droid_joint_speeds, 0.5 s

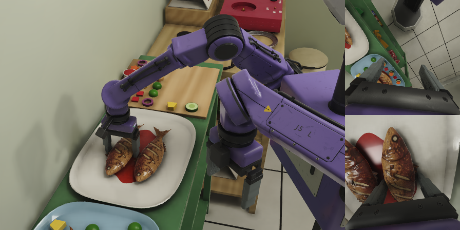R joints 136 -11 -16 88 41 -62 114, 559 -279 20, 0 0 -100, 89 -46 0, 82. L joints 155 41 62 111 -3 -114 119, 370 140 266, 0 0 -100, -37 93 0, 94. Torso joints 769. Base. Camera 589 638 844, -16 -78 -61, -98 21 0

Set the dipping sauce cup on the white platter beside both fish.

[0.22, 0.15, -0.08, 0.04, -0.12, -0.15, -0.26, 0.13, 0.00, -0.01, 0.00, -0.01, 0.00, 0.00, 0.00, 0.00, 0.000, 0.000, 0.000, 0.000]
